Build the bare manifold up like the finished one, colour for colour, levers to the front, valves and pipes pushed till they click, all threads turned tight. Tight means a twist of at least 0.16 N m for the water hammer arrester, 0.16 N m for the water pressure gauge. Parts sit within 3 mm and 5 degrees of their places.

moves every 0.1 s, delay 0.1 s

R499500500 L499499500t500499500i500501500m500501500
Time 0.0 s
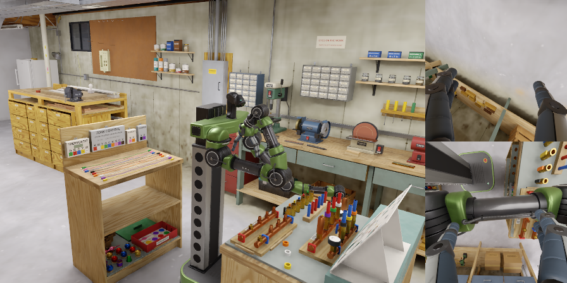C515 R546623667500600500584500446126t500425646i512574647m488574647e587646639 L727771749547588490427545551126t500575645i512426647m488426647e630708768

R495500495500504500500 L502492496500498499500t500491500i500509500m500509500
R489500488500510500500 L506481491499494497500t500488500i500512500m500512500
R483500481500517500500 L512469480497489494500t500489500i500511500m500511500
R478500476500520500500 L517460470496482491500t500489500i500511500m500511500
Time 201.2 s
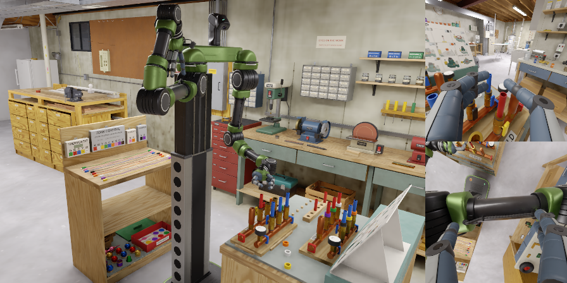C515 R461518600500600500470500404126t500425646i512574647m488574647e445541552 L568649617507508401400500493025t500522645i512480647m488480647e533625743

L550511543499485500500
L551515542499485500500t500501500
L551517541500485500500
L552517540500486500500
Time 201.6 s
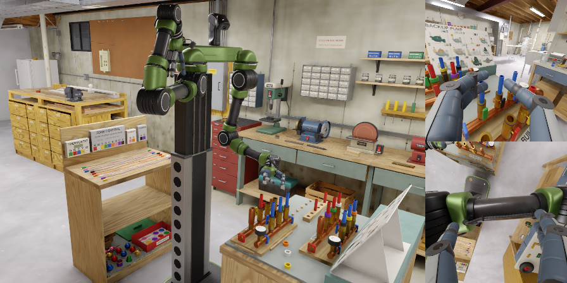C515 R461518600501600500470500404126t500425646i512574647m488574647e445541552 L586650631524507403403500476025t500521645i512479647m488479647e526624742

L553517539500486500500
L555517537500485501500
L556517536500485500500
L557517534500485500500
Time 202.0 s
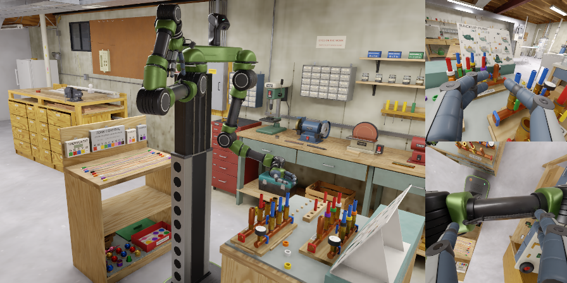C515 R461518600501600500470501404126t500425646i512574647m488574647e445541552 L605656644539507408408500461026t500522645i512479647m488479647e525625735

L557517533500485500500
L557517532501485501500
L556520530501485501500
L552528528501486500500
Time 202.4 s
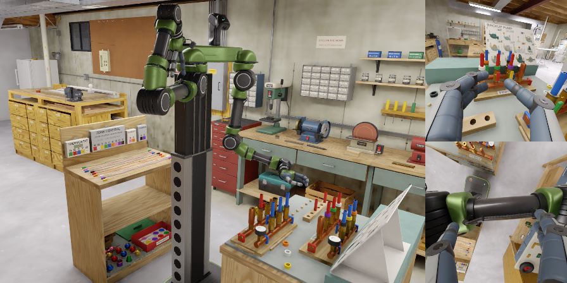C515 R462518600501600500470500404126t500425646i512574647m488574647e445541552 L626662654555507417416500445026t500522645i512479647m488479647e532627729

L546538524500486500500
L532549517500487500500
L519556510500489500500
L508555505501493500500
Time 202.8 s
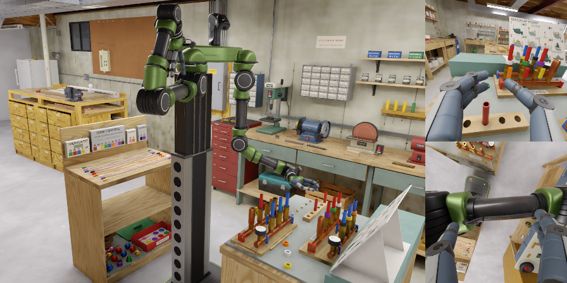C515 R462518600501600500470501404126t500425646i512574647m488574647e445541552 L643674662567507426426500432026t500522645i512479647m488479647e544628726

L502546503
L500531502
L499517501
hold
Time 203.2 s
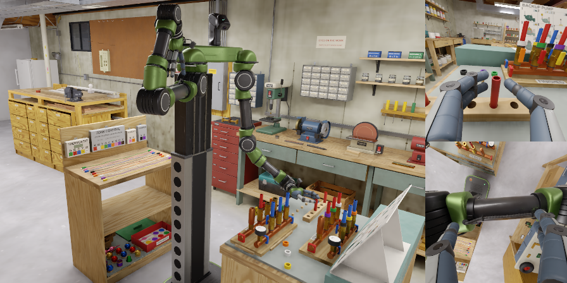C515 R462518600501600500470501404126t500425646i512574647m488574647e445541552 L645691663572507431431500428026t500522645i512479647m488479647e556627724

L499501501500500501500
hold
hold
hold
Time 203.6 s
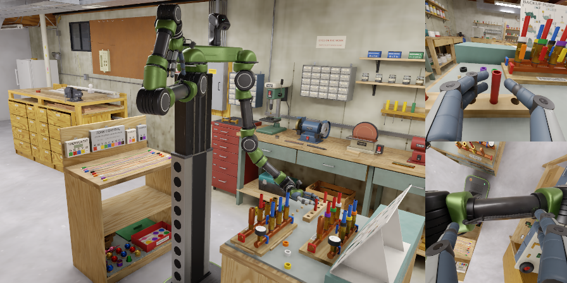C515 R461518600501600500470500404126t500425646i512574647m488574647e445541552 L645693663572508431431500428026t500522645i512479647m488479647e558627724

L501501500t500496500i500505499m500506499
L502502499i500506499
Lt500496501i500506500m500506500
Lt500496500i500505500m500505500
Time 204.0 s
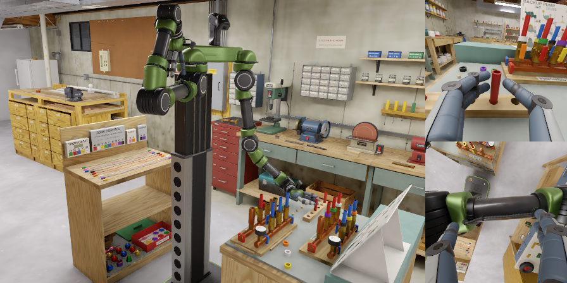C515 R462518600501600500470500404126t500425646i512574647m488574647e445541552 L646693663572508431431500428019t500519645i512483646m488483647e558627724

Lt500495500i500504500m500505500
Lt500494500i500505500m500506500
Lt500499500i500505500m500501500
L500498501t500493497i500505498m500506497
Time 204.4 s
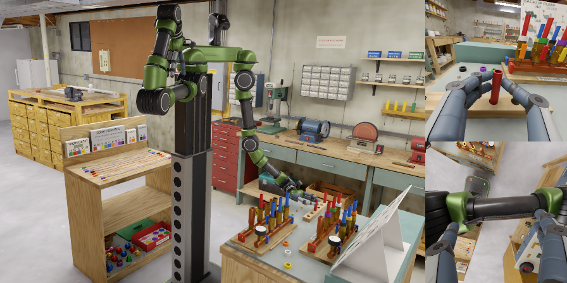C515 R461518600501600500470500404126t500425646i512574647m488574647e445541552 L646693662572508431431500428013t500516646i512487647m488486648e559627724

L500486501t500480489i500515493m500516492
L500472501t500468481i500523488m500525487
L496455500500505500500t500466479i500526486m500527486
L490445497500511500500t500468480
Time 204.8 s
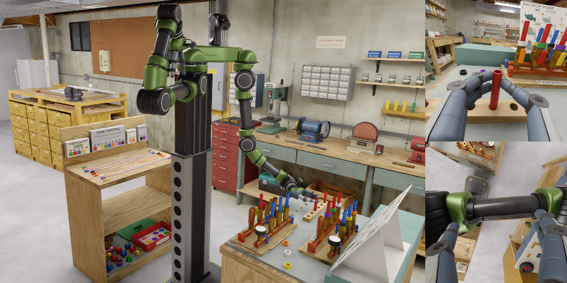C515 R462518600500600500470500404126t500425646i512574647m488574647e445541552 L646688662572508431430500428009t500514644i512488646m488487646e555627724

L480445491500515500500t500469481i500526486
L469452485500516500500m500528486
L459464479499517499500
L452474475499517499500
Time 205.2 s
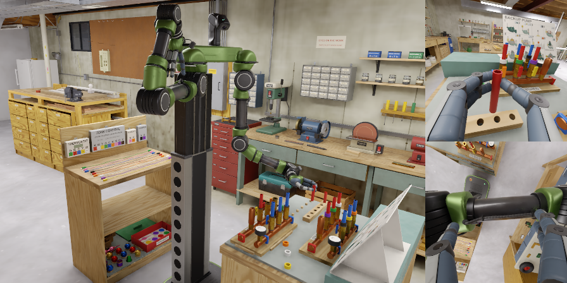C515 R461518600500600500470500404126t500425646i512574647m488574647e445541552 L638670658559509420419500441009t500514644i512488646m488488646e544628726

L448482472499517499500
L446485471499517500500
L446487471499517500500
L446487472499517500500
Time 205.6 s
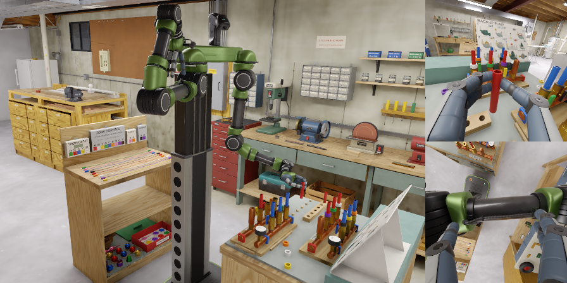C515 R462518600500600500470500404126t500425646i512574647m488574647e445541552 L619663649542509410409500458009t500514644i512488646m488488646e535627728

L446488472499517500500
L446488471500517500500
L446488471500517500500
L446487471500517500500
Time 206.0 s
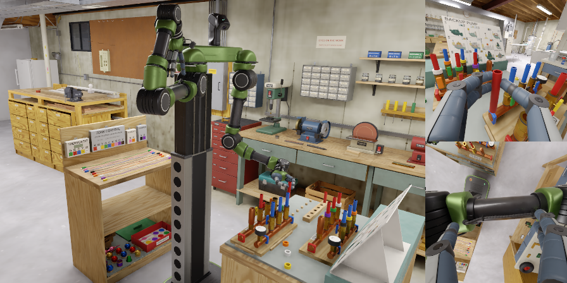C515 R461518600500600500470500404126t500425646i512574647m488574647e445541552 L599659639523508403403500477009t500514644i512488646m488488646e531626733

L446488471499517500500
L449489472499517500500
L457496477499514500500
L469503484500511500500
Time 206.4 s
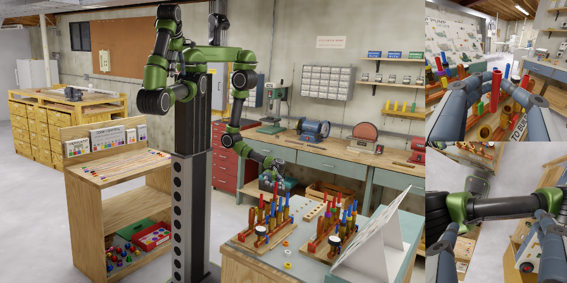C515 R461518600500600500470500404126t500425646i512574647m488574647e445541552 L580655629503508400400500496009t500514644i512488646m488488646e531626737

L483507491
L493505497
L498503500i500527485m500528485
L500501502499501500500
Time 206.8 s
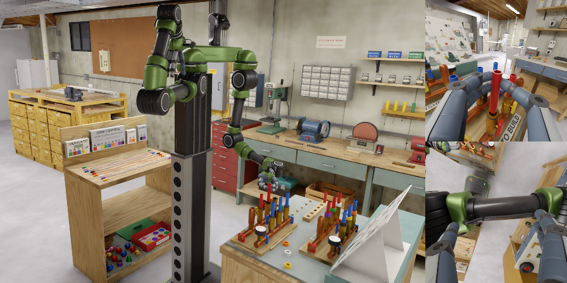C515 R462518600500600500470501404126t500425646i512574647m488574647e445541552 L573657625496508400400500504009t500514644i512488646m488488646e534626737

L500500502
hold
L500499501500500500500
hold
L500501502499500500500
L500503502498500501500
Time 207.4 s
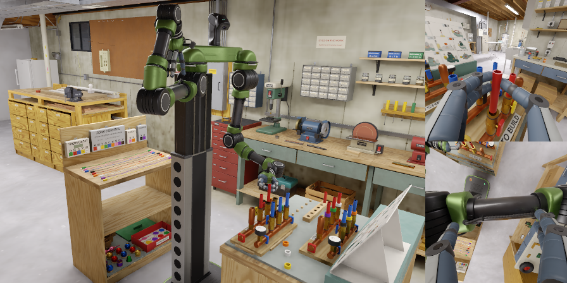C515 R461518600501600500470500404126t500425646i512574647m488574647e445541552 L573657625496508400400500504009t500514644i512488646m488488646e534626737

L500504502
L500504502
L500507502
L500509502t500470482
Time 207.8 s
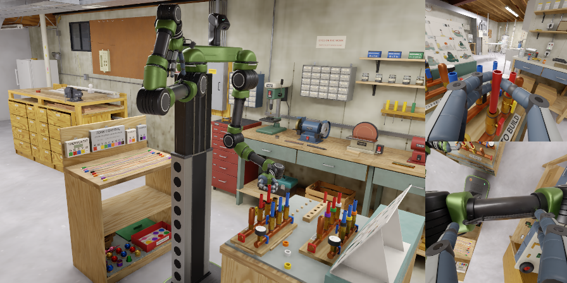C515 R462518600501600500470500404126t500425646i512574647m488574647e445541552 L573659626496506400400499504009t500514644i512488646m488488646e534626736

L500508501
hold
hold
L499500502
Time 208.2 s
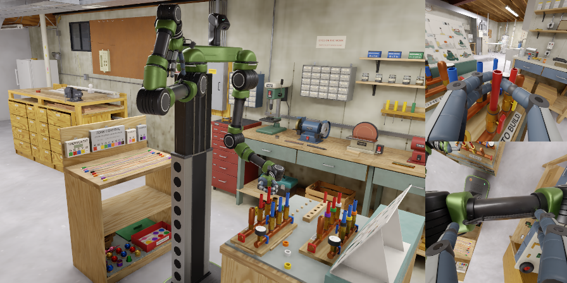C515 R462518600501600500470500404126t500425646i512574647m488574647e445541552 L574661625496506400400499504009t500514644i512488646m488488646e535627736

hold
hold
hold
L500508501
L500516502
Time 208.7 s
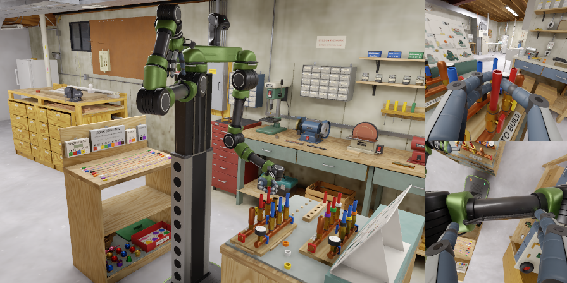C515 R461518600501600500470500404126t500425646i512574647m488574647e445541552 L573661626496506400400499504009t500514644i512488646m488488646e535626736

L500522502
L499522503
L499520504
L498518504t500468480i500526486m500527486
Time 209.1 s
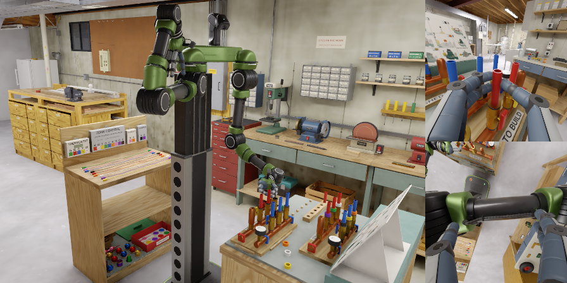C515 R461518601501600500470500404126t500425646i512574647m488574647e445541552 L574665625496504400400500504009t500514644i512488646m488488646e537627734

L499507503
L500496501
L500494501
hold
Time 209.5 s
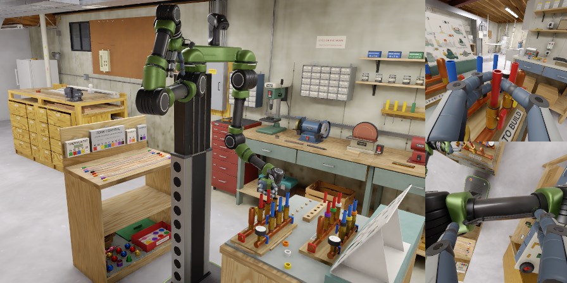C515 R461518601501600500470500404126t500425646i512574647m488574647e445541552 L573665625496506400400499504009t500514644i512488646m488488646e537627734

hold
hold
hold
L500497502t500475486i500520490m500521490
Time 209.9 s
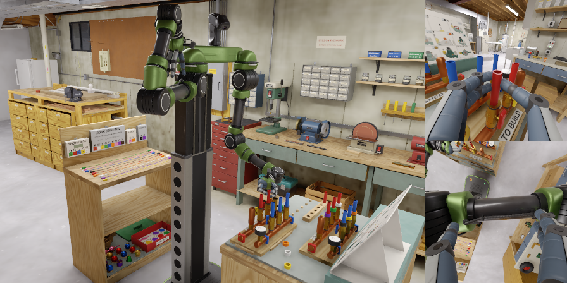C515 R462518600500600500470501404126t500425646i512574647m488574647e445541552 L573665626496507400400499504009t500514644i512488646m488488646e536627735

L500498502499500500500t500491496i500507497m500508497
Lt500501500i500499500m500499500
L500495502t500502500i500498500m500498500
L500484502500498500500t500503500i500497500m500497500
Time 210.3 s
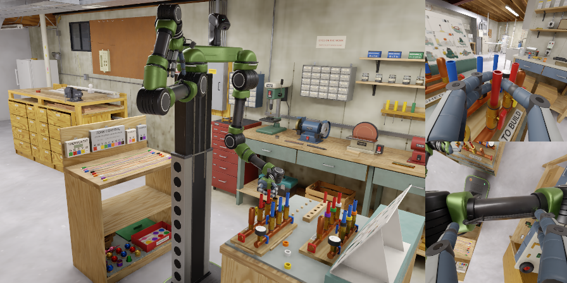C515 R462518600500600500470500404126t500425646i512574647m488574647e445541552 L574665626496506400400499504012t500516644i512487646m488486647e536627735

L501471503500495500500t500503500i500496500m500496500
L509458506500490500500t500506500i500494500m500494500
L519453510500485500500t500505501
L535463517500482500500t500503501i500496500
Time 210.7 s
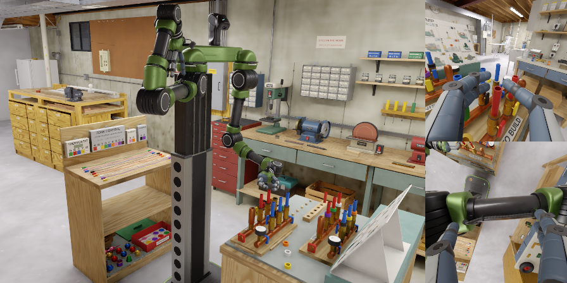C515 R461518600501600500470500404126t500425646i512574647m488574647e445541552 L575654626503506400400499497021t500520644i512482646m488482647e532626738

L546478523500481500500
L554495527499481500500
L557504528499481500500
L557510529500481500500
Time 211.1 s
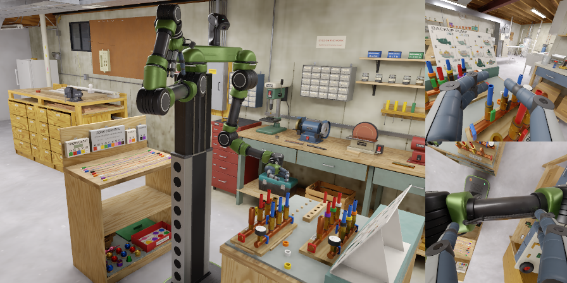C515 R461518600501600500470500404126t500425646i512574647m488574647e445541552 L592647633525507403403499475026t500522645i512479646m488479647e526624740

L556511530500481500500
L554512532500480500500
L553512534500480500500
L552511536501480500500
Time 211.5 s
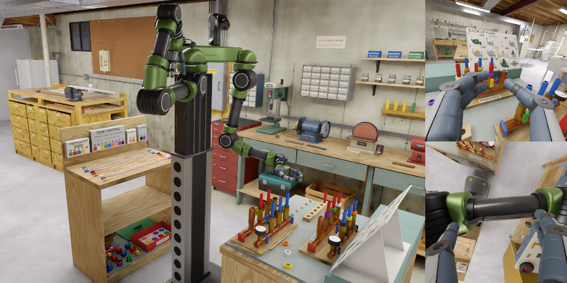C515 R462518600501600500470501404126t500425646i512574647m488574647e445541552 L612651643546506411411499454026t500522645i512479646m488479647e526625735

L551511538501481500500
L550511539501481500500
L549512541500480500500
L548511542500480500500
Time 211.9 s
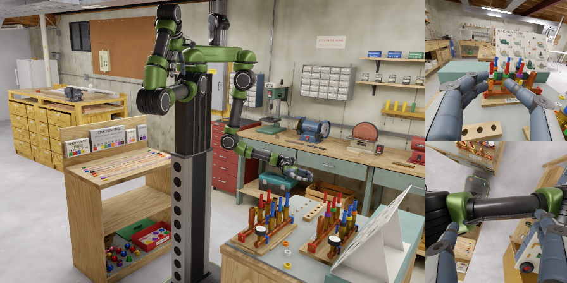C515 R461518600501600500470500404126t500425646i512574647m488574647e445541552 L631655655565507424424499435026t500522645i512479646m488479647e528626731

L546512544500480500500
L544511545500481500500
L543512546500481500500
L541515546500480501500
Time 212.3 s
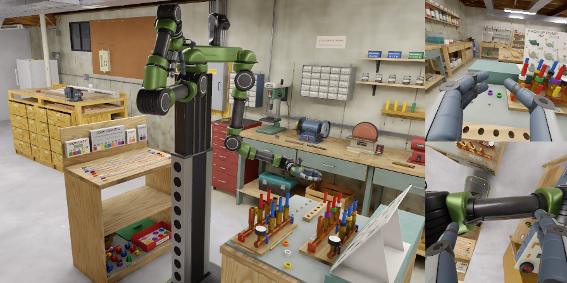C515 R462518600501600500470501404126t500425646i512574647m488574647e445541552 L649659670580507441441499419026t500522645i512479646m488479647e533627727

L540521544501480500500
L533533538501480501500
L527544531501481500500
L517555520500483501500
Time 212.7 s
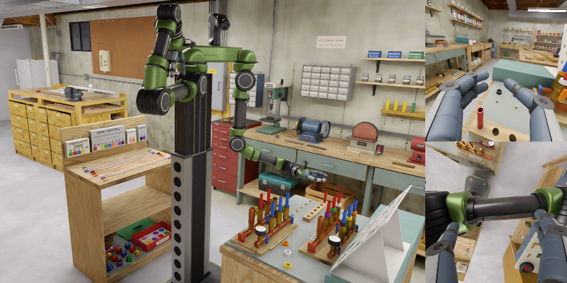C515 R461518600501600500470500404126t500425646i512574647m488574647e445541552 L662666682591507459459500409026t500522645i512479646m488479647e539627726

L509559512500486500500
L503554505
L500545503
L499529501
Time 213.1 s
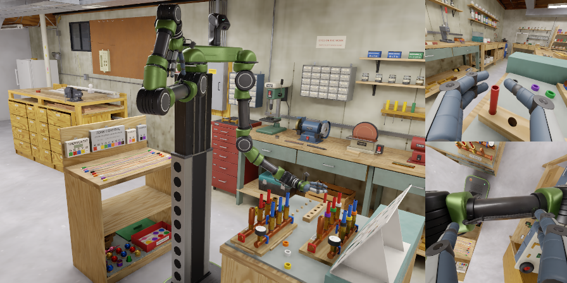C515 R462518600501600500470501404126t500425646i512574647m488574647e445541552 L667687688597507475475500403026t500522645i512479646m488479647e550628725

L499516501500499501500
hold
hold
hold
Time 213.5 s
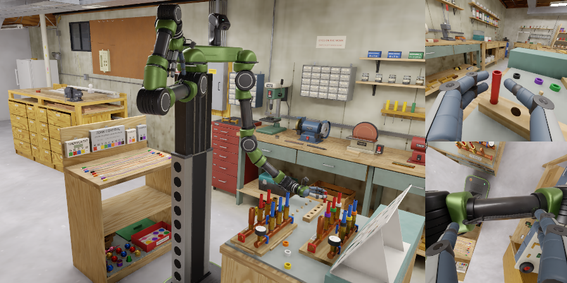C515 R462518600500600500470500404126t500425646i512574647m488574647e445541552 L666693688597507476476500403026t500522645i512479646m488479647e556627725

hold
hold
L502501501t500496500i500504500m500504500
L503502500500501500500t500495500i500505500m500505500
Lt500495500m500505500
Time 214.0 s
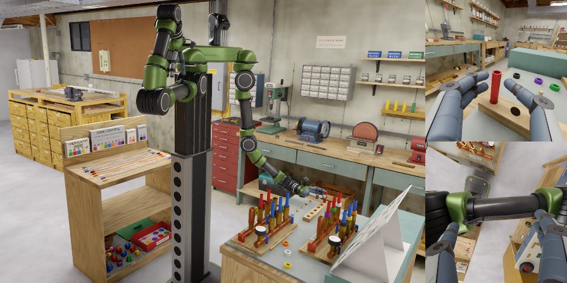C515 R462518600501600500470500404126t500425646i512574647m488574647e445541552 L666693688597508476476500403025t500522645i512480646m488480647e556627725

Lt500495500i500505500m500505500
Lt500495500i500505500m500505500
Lt500495500i500505500m500505500
Lt500499500i500501500m500501500
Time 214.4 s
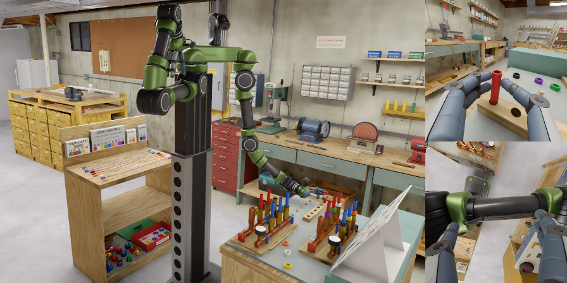C515 R462518600500600500470500404126t500425646i512574647m488574647e445541552 L667693687597508476475500403014t500516646i512485647m488485647e558627724

L500498501t500487494i500510496m500510496
L500486501t500474485i500519490m500520490
L500471501500502500500t500466478i500527486m500528485
L496453499500508500500
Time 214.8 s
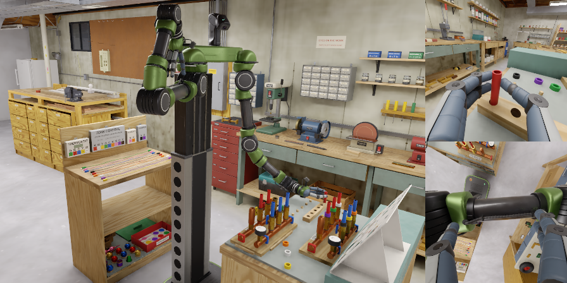C515 R462518600500600500470500404126t500425646i512574647m488574647e445541552 L667692687597508476475500403010t500514645i512487646m488487647e557627725

L490444497500516500500t500469480
L478445490500521500500t500470481i500527486
L467453483500523500500
L457467476500524500500
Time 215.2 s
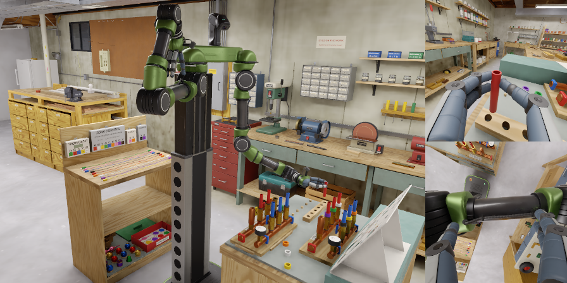C515 R461518600500600500470500404126t500425646i512574647m488574647e445541552 L664675686592508461461500408009t500512644i512487646m488487646e545628726

L451477471500524499500
L448485469500524499500
L447488467499524499500
L447489468499524500500
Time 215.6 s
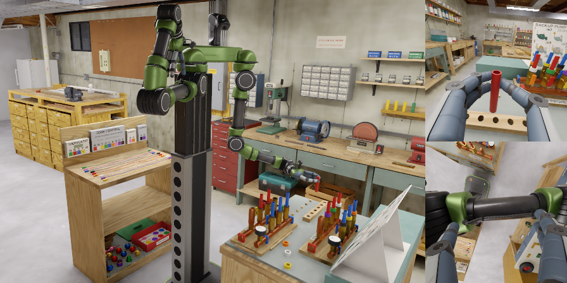C515 R462518600500600500470500404126t500425646i512574647m488574647e445541552 L647665676577509437437500422009t500513644i512487646m488487646e536627726

L446489468499525500500
L447489467500525500500
L447489467500525500500
L448489467499524500500
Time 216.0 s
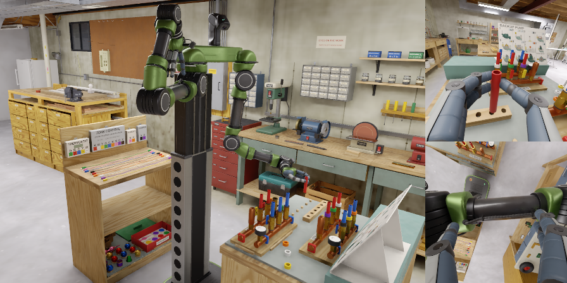C515 R461518600501600500470500404126t500425646i512574647m488574647e445541552 L627662664556509418417500444009t500513644i512487646m488487646e530626727

L447489467499524500500
L447489467499524500500
L447489467499525499500
L448489467499525500500
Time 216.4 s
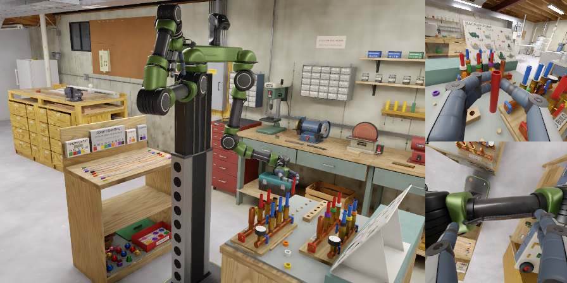C515 R462518600500600500470500404126t500425646i512574647m488574647e445541552 L608658653531509405405500469009t500513644i512487646m488487646e528626730

L450490468500524500500
L459497474500520500500
L469504481500516500500
L483508490
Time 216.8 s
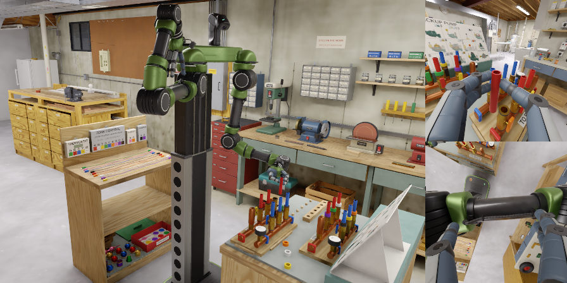C515 R461518600501600500470500404126t500425646i512574647m488574647e445541552 L589655642503509400400500497009t500513644i512487646m488487646e530626733

L492506496499505500500t500470482m500528485
L498503500
hold
hold
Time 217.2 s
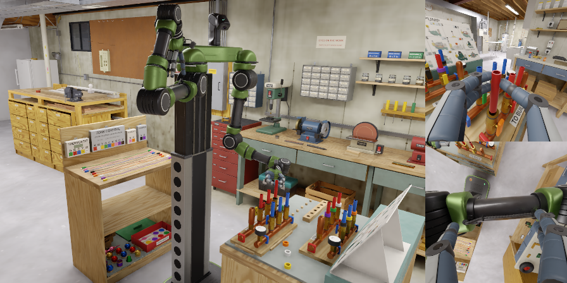C515 R462518600500600500470500404126t500425646i512574647m488574647e445541552 L585657639495508400400500505009t500513644i512487646m488487646e533627733

L500501501
L499503501500500499500
L499504501
L499504501
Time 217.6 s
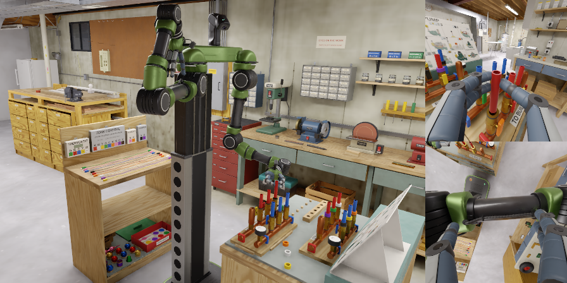C515 R461518600501600500470500404126t500425646i512574647m488574647e445541552 L585658639495508400400501505009t500513644i512487646m488487646e533627732

L500507501
L500509502
L500508502
hold
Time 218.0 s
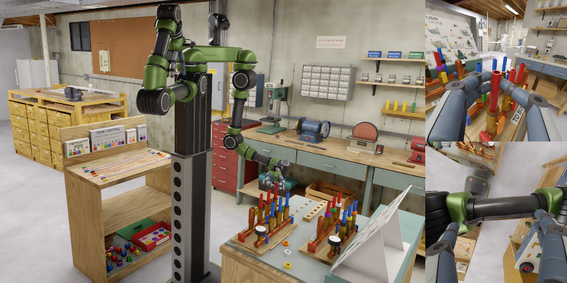C515 R461518600501600500470500404126t500425646i512574647m488574647e445541552 L584661639495508400400501505009t500513644i512487646m488487646e534627732

hold
hold
L499508502
L499516502
L499523502
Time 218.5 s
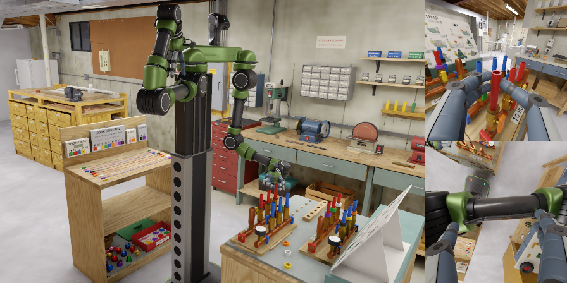C515 R461518600501600500470500404126t500425646i512574647m488574647e445541552 L584662639495508400400501505009t500513644i512487646m488487646e534627732

L500522503t500471483i500527485m500529484
L499520503t500469480i500526486m500527486
hold
L499508502
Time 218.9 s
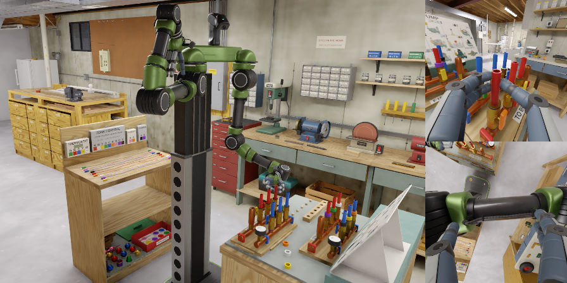C515 R461518601501600500470500404126t500425646i512574647m488574647e445541552 L585665639495505400400502505009t500513644i512487646m488487646e537627731

L500497501
L500495501
hold
hold
